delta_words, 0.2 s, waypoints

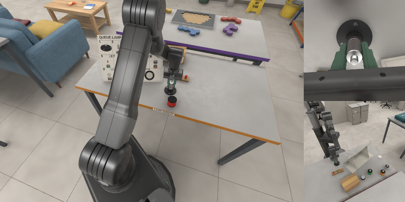R 125 675 619, 0 100 0, -99 0 15, 26. Base. Head -37 54. Camera 734, 0 81 59, 100 0 0

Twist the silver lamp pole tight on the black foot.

R left 1 near 1 ccw 1 open 10 B500500500
